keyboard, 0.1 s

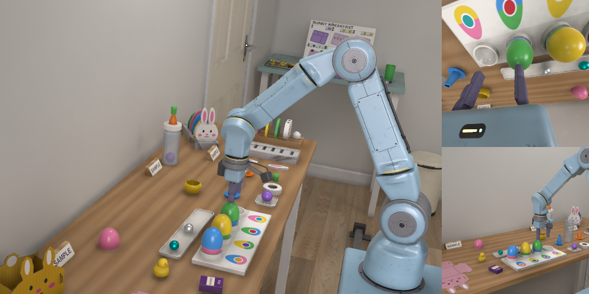R 95 653 1408, 0 100 0, -29 0 -96, 57. Base. Camera 750, 3 34 94, 99 -10 0

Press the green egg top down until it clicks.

> f4
